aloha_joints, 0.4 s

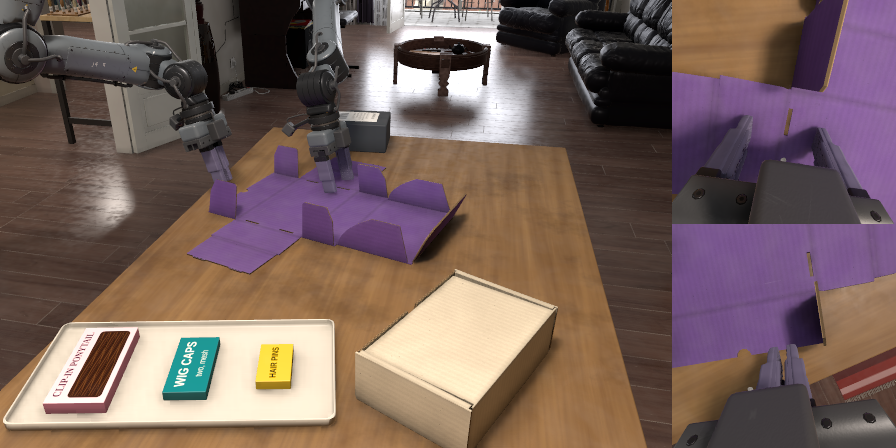R joints -18 22 -78 105 68 -55 14, 122 -63 59, 33 0 -94, 0 -100 0, 8. L joints 11 33 -68 96 -18 -63 88, 302 116 18, 25 0 -97, 0 -100 0, 70. Torso joints 647. Base. Camera 902 -964 552, -43 77 -46, 87 49 -1
[0.183, 0.573, -1.182, 1.675, -0.322, -1.093, 1.531, 0.74, -0.319, 0.392, -1.362, 1.829, 1.185, -0.953, 0.239, 0.08, 0.647, 0.000, 0.000, 0.000]

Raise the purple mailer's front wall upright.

[0.186, 0.570, -1.192, 1.664, -0.311, -1.086, 1.528, 0.74, -0.530, 0.333, -1.178, 1.825, 1.123, -0.706, 0.126, 0.15, 0.646, 0.000, 0.000, 0.000]
